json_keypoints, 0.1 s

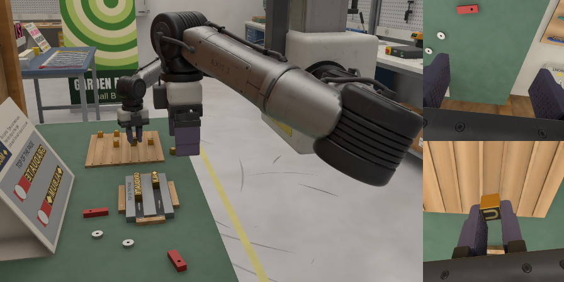R 462 -358 77, 0 0 -100, -97 -25 0, 19. L 380 330 310, 0 0 -100, 0 100 0, 94. Base. Camera 464 1016 551, -18 -92 -34, -98 19 0
{"right": {"points": [461.7, -357.3, 197.2, 480.8, -352.9, 77.2, 442.9, -362.8, 77.2]}, "left": {"points": [380.0, 330.2, 429.6, 379.9, 387.2, 309.6, 379.9, 273.2, 309.6]}, "base": [0.0, 0.0, 0.000]}

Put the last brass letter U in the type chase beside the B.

{"right": {"points": [449.7, -288.8, 197.2, 463.9, -285.9, 77.1, 434.2, -291.4, 77.2]}, "left": {"points": [380.1, 330.4, 430.2, 380.0, 387.4, 310.2, 380.1, 273.4, 310.2]}}
